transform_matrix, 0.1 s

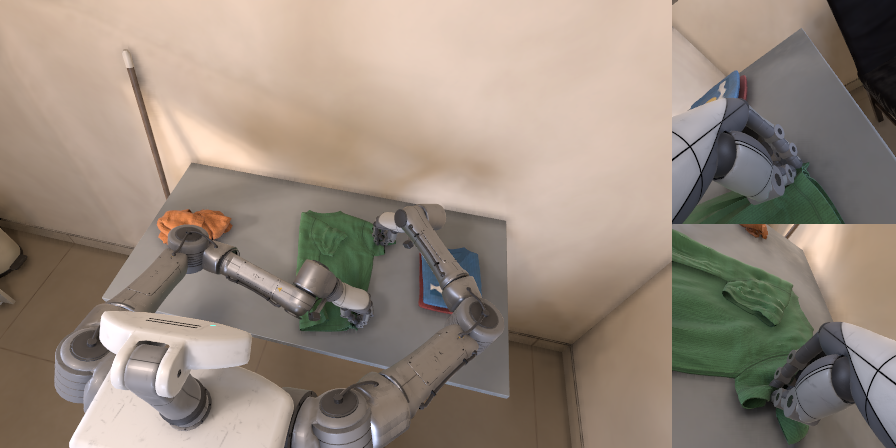R 734 -239 18, 2 4 -100, 41 91 4, 0, tips 19 49 132, 26 62 137, 6 59 135, -12 53 132. L 447 -208 16, 1 -4 -100, -18 98 -4, 0, tips 19 -50 131, 29 -57 135, 6 -60 135, -11 -55 131. Base. Camera -61 -253 1104, 60 13 -79, 22 -97 1
right matrix: -0.912 0.411 0.016 0.734 0.411 0.911 0.042 -0.239 0.002 0.045 -0.999 0.018; gripper: 0.000; thumb: 0.019 0.049 0.132; index: 0.026 0.062 0.137; middle: 0.006 0.059 0.135; ring: -0.012 0.053 0.132
left matrix: -0.984 -0.179 0.010 0.447 -0.180 0.983 -0.039 -0.208 -0.002 -0.040 -0.999 0.016; gripper: 0.000; thumb: 0.019 -0.050 0.131; index: 0.029 -0.057 0.135; middle: 0.006 -0.060 0.135; ring: -0.011 -0.055 0.131
base: 0.000 0.000 0.000

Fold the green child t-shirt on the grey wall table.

right matrix: -0.932 0.361 0.004 0.734 0.361 0.932 0.013 -0.237 0.001 0.013 -1.000 0.031; thumb: 0.022 0.078 0.117; index: 0.021 0.037 0.126; middle: 0.006 0.049 0.130
left matrix: -0.984 -0.180 0.009 0.447 -0.180 0.982 -0.055 -0.207 0.001 -0.056 -0.998 0.016; thumb: 0.022 -0.076 0.117; index: 0.021 -0.040 0.126; middle: 0.006 -0.049 0.130; ring: -0.011 -0.054 0.131
